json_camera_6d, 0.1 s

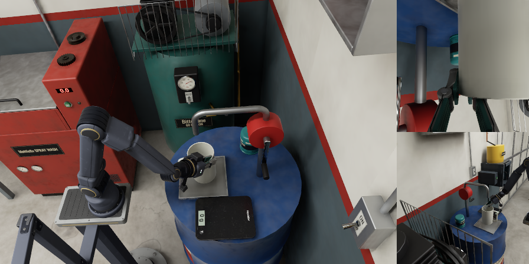R 48 107 1118, 60 -11 79, -74 -46 49, 9. Camera 1073, -9 -66 -75
{"arm": {"position": [0.048, 0.107, 1.118], "rotation": [-0.309, 0.883, 0.354, -0.739, -0.457, 0.495], "gripper": 0.009}}

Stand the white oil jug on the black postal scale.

{"arm": {"position": [0.047, 0.104, 1.115], "rotation": [-0.309, 0.881, 0.359, -0.738, -0.460, 0.493], "gripper": 0.000}}
